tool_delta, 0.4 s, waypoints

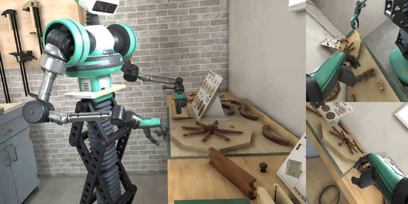R 7 398 963, 41 91 3, 83 -39 39, 26, tips 15 26 124, 24 67 125, 6 67 125, -10 40 66, -21 39 60. L 134 427 1475, -2 96 -28, 6 28 96, 26, tips 15 -26 124, 24 -67 126, 7 -67 125, -10 -40 66, -21 -39 59. Base. Camera 1344, -2 23 97, 100 7 0

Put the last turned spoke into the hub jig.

R500500500500500500499t500500500i500500500m500500500r500500499l501500500 L499510536499500502500t500500500r500499499l500500499 B500500500
